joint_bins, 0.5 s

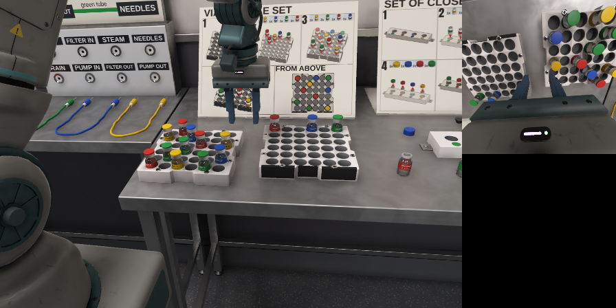R joints 14 32 -9 103 6 46 -27, 534 -183 96, 0 -1 -100, -1 100 -1, 40. Torso joints 551. Base. Camera -154 -304 426, 84 19 -51, 18 -98 -6

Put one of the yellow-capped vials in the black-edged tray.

113 122 124 146 131 118 137 94 128 128 128 128
